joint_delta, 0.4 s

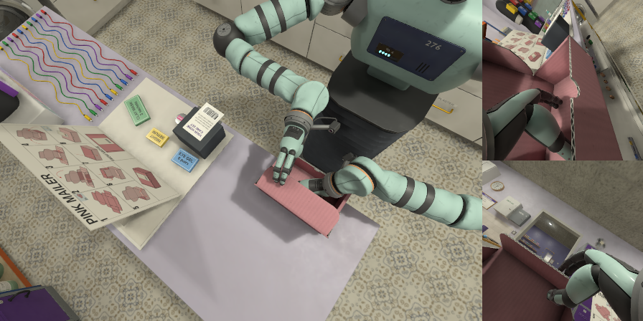R joints 70 54 -62 129 15 -89 122, 555 -70 1059, 77 27 -58, 61 -1 79, 32, tips 13 18 105, 19 66 104, 4 59 106. L joints 72 39 -66 103 70 -69 42, 510 -6 863, 13 7 -99, -55 83 -1, 81, tips 14 8 102, 18 -89 104, 4 -90 105. Torso joints 212. Base. Camera 698 -23 1591, -21 -26 -94, -61 79 -9

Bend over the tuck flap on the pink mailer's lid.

R540525559516706473468496t500501500i499494501m500500500 L491500500498488510499500t503498500i500499500m499501501 B500500500
